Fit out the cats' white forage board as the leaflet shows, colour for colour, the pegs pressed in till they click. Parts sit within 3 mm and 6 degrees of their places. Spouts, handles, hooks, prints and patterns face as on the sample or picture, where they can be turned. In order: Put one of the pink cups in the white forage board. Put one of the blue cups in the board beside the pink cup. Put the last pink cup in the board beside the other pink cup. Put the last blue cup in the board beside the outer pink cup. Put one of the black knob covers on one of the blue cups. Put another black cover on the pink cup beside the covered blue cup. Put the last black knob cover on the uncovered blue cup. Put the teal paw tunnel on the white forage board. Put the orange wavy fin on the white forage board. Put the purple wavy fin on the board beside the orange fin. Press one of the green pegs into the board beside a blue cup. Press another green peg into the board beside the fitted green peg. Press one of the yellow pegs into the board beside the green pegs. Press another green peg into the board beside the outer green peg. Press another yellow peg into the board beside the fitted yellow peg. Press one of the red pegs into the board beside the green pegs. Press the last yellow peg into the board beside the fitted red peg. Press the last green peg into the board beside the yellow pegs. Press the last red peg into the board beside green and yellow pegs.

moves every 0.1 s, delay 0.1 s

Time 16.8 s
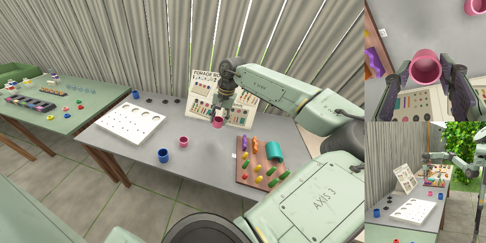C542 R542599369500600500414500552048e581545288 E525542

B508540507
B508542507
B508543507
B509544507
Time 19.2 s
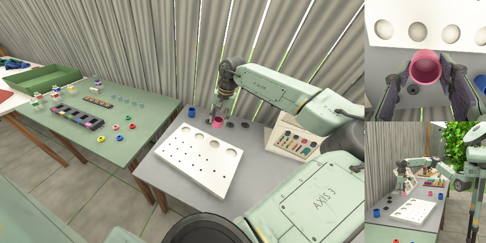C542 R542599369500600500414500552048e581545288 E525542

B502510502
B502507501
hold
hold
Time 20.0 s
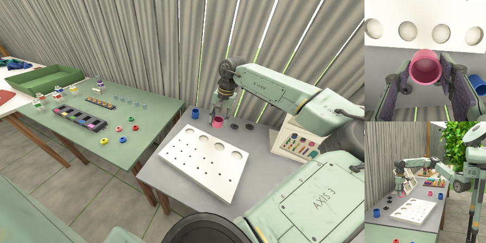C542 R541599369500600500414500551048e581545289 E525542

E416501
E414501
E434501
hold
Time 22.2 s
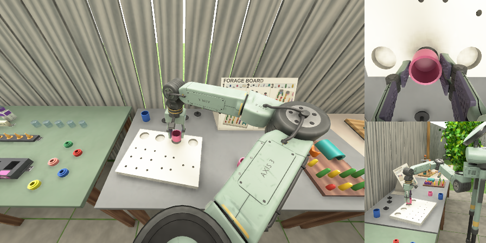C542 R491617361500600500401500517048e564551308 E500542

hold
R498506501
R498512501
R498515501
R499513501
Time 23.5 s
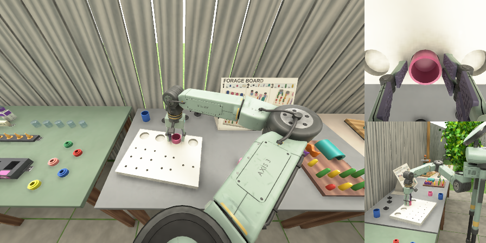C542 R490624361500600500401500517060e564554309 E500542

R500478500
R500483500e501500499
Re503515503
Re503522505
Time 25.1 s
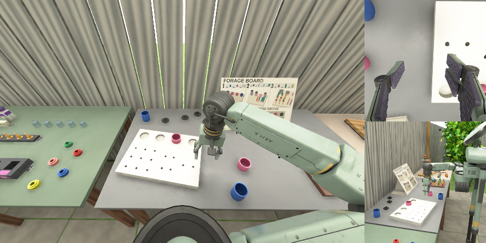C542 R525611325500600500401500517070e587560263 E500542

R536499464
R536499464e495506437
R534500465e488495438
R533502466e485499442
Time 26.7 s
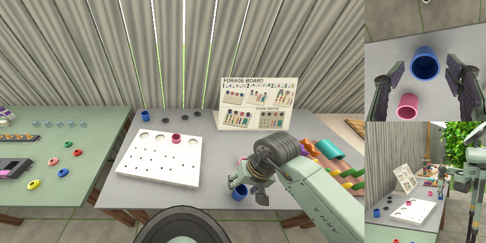C542 R553622298500600500401500517070e582578214 E500542

R500510500500500500460
R500504500500500500460
R500501500500500500460
R500500500500500500460
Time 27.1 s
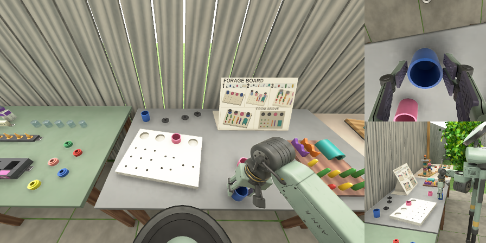C542 R553626298500600500401500517056e582584215 E500542

R500500500500500500460
R500500500500500500490
R500500500500500500490
R500500500500500500490
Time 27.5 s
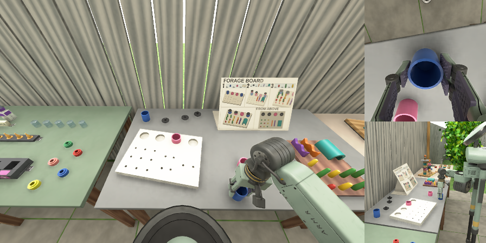C542 R553626298500600500401500517048e582584215 E500542

hold
hold
R498488503e502480504
R494478508e505466508
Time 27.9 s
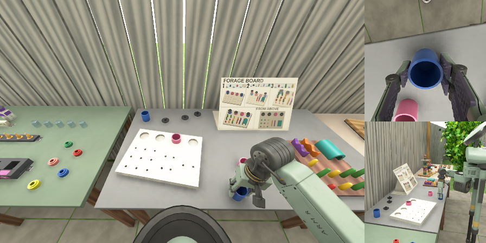C542 R552625298500600500401500517048e582584215 E500542

R486479521e511469528
R477484535e516476548
R473489541
R471493543
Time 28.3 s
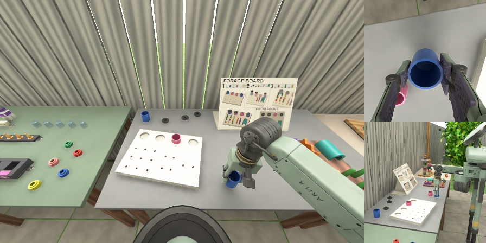C542 R545617309500600500401500517048e586571227 E500542

R471495543
R471495543
R471495544
R471495544
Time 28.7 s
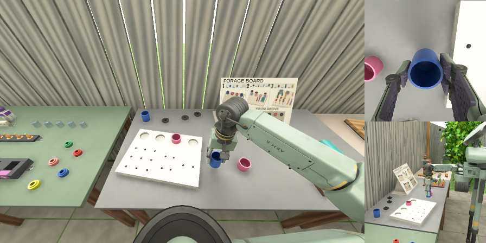C542 R532614328500600499401500517048e588564255 E500542

R472495543
R471495544
R472499542
R474503538
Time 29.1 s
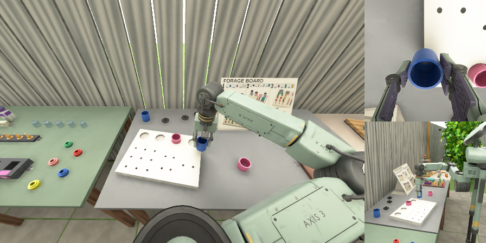C542 R519612347500600499401500517048e583560280 E500542

R483509526
R491514515
R497511506
hold
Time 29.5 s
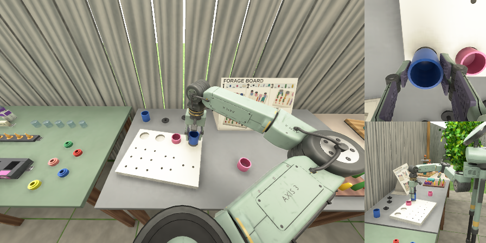C542 R512617357500600500401500517048e577561294 E500542

R500500500
hold
hold
R500502500
R500505500
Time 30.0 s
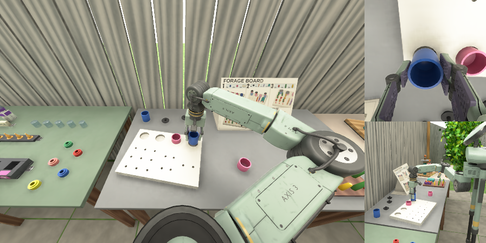C542 R512617357500600500401500517048e577561294 E500542

R500510500
R500512500
R500510499
R500506500500500500512
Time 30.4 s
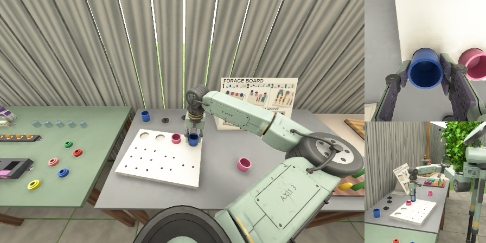C542 R512621357500600500401500517048e577563294 E500542

R501503500
R500501500
hold
hold
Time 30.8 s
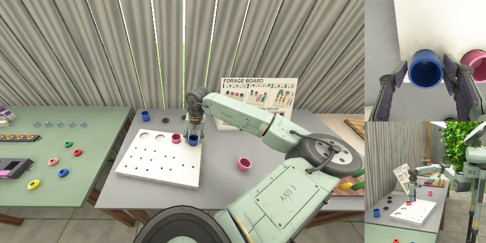C542 R512622357500600500401500517060e577564294 E500542

hold
R500487500
R501472500
R504460498
R511458494500500500510
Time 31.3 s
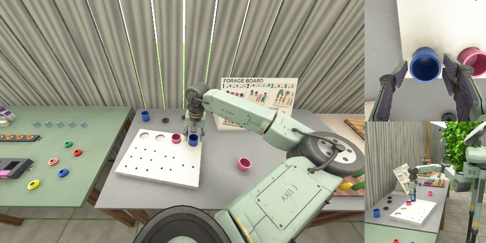C542 R512617357500600500401500517060e577561294 E500542

R526473486
R540492478
R547505475
R548509475
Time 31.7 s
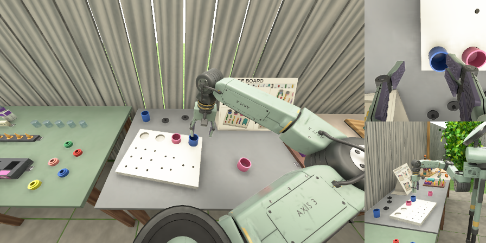C542 R523605352500600500401500517070e581557283 E500542

R547510475
R548510474
R547510475
R546510475
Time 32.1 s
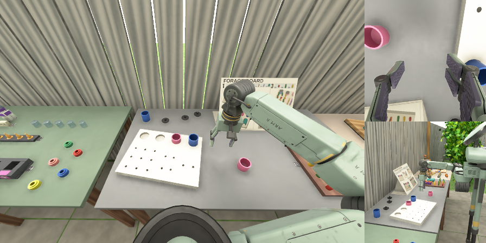C542 R544609341499600500401499516070e588563262 E500542

R544512476
R540515478
R530517484
R518516491
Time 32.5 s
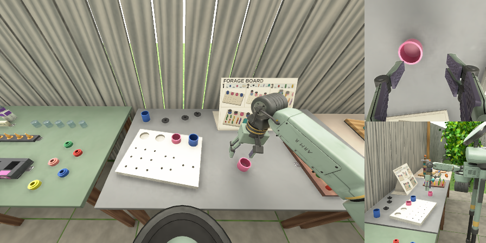C542 R563615330499600500401499516070e589569245 E500542

R508511496
hold
hold
hold
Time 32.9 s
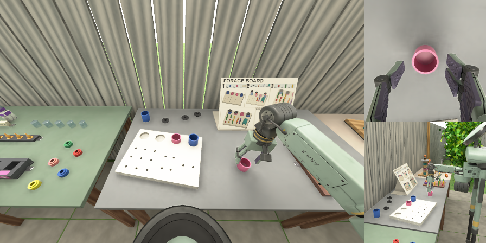C542 R568619328500600500401500517070e589572241 E500542

hold
hold
R500500501
hold
hold
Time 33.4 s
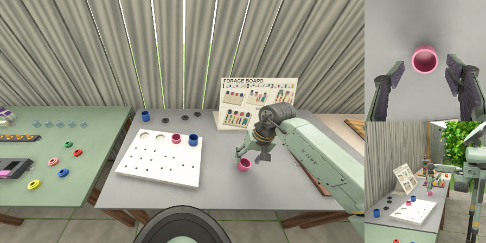C542 R568619328500600500401500517070e589572241 E500542

hold
R500510499
R500520499
R499520500
R500514500500500500460
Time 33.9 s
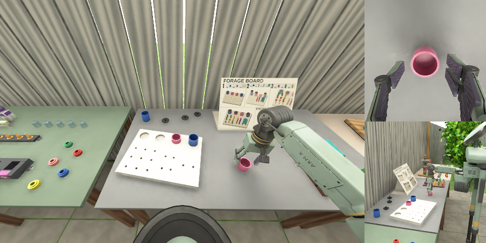C542 R568624328500600500401500517070e589574241 E500542

R500508500500500500460
R500503500500500500460
R500501500500500500460
R500500500500500500460
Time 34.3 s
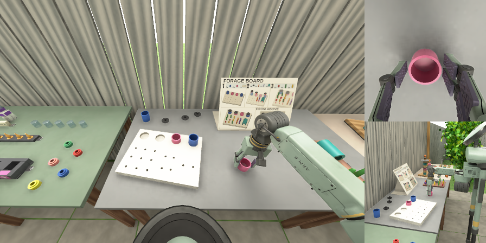C542 R568628328500600500401500517056e589576240 E500542

R500500500500500500460
R500500500500500500490
R500500500500500500490
R500500500500500500490
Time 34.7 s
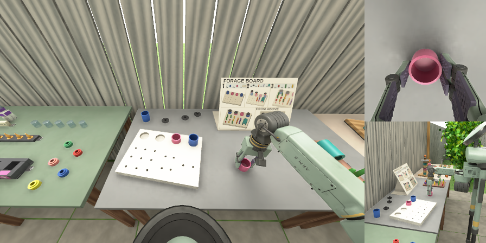C542 R568628328500600500401500517048e589576240 E500542

hold
hold
R499487500
R497472501
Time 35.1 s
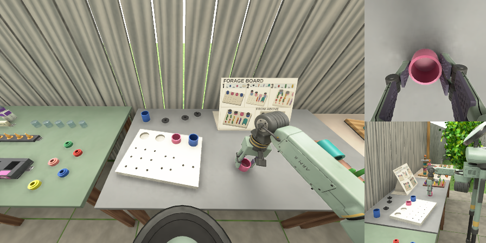C542 R568628328500600500401500517048e589576240 E500542

R491461503
R483457507
R471465512
R459477516
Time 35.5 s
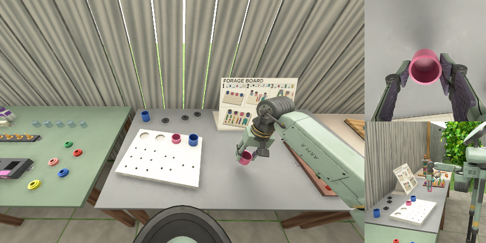C542 R564612329500600500401500517048e589568244 E500542

R452488518
R451496518e496486536
R450500519
R449500520
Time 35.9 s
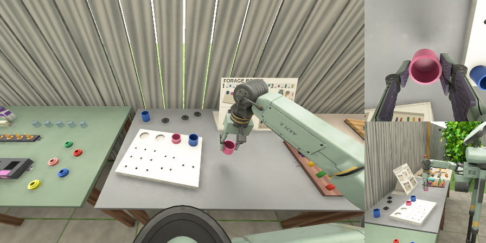C542 R545605336501600500401501517048e587560259 E500542

R449500520
R450500519
R450500519
R450500519
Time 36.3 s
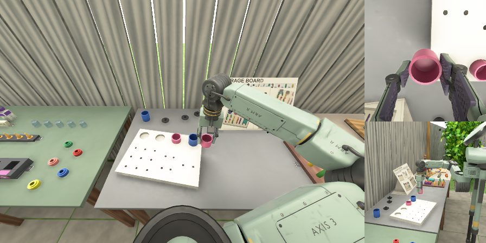C542 R522605345500600499401501517048e582555279 E500542

R451500519
R450499519
R450499519
R451500519
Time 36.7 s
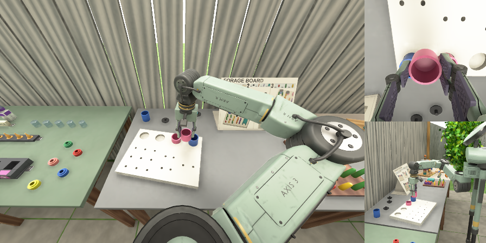C542 R499605353500600499401500517048e571552299 E500542

R450502519
R451506519
R458515516
R466525513
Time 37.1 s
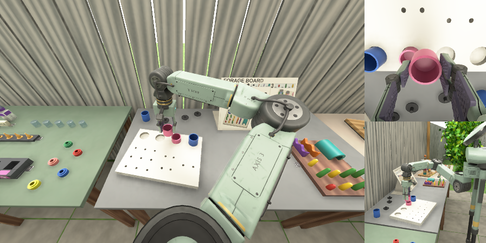C542 R478606361500600499401501517048e555550316 E500542

R480528508
R492525504
R499515501
hold
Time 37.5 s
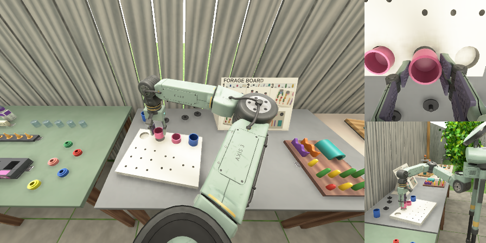C542 R467617365500600500401500517048e548555324 E500542

hold
hold
hold
R501502500
R502505500
